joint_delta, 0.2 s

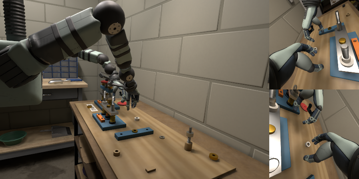R joints 127 23 41 107 22 2 -45, 528 -62 104, 0 0 -100, 78 62 0, 53, tips 13 7 105, 20 72 106, 6 72 105, -8 34 55. L joints 108 37 66 98 35 -17 -67, 509 60 109, -20 -16 -97, -61 79 0, 41, tips 13 -12 105, 20 -66 105, 5 -67 105, -9 -34 56. Torso joints 738. Base. Camera 146 -787 353, 47 86 -19, 88 -47 6

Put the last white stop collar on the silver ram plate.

R492574437489407395277501t500499500i500500500m500500500r500500500 L475452496437482478485501t500500500i500500500m500500500r500500499 B500500500
